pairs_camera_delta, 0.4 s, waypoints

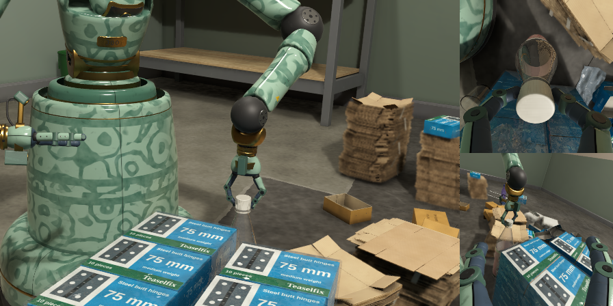R -231 -19 828, 94 4 34, 34 -7 -94, 83, tips 0 -49 96, 0 49 97. L 27 96 1043, -5 96 28, 96 12 -26, 23, tips 0 17 95, 0 -17 95. Camera 730, 5 -96 -29

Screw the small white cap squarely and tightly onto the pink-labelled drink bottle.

R: position x=+0 y=+0 z=+0 | L: position x=-1 y=+0 z=+2 rotation rx=+0.4 ry=+0.0 rz=+0.1 grip=-14 thumb thumb_x=+0 thumb_y=+0 thumb_z=+0 index index_x=+0 index_y=+0 index_z=+0
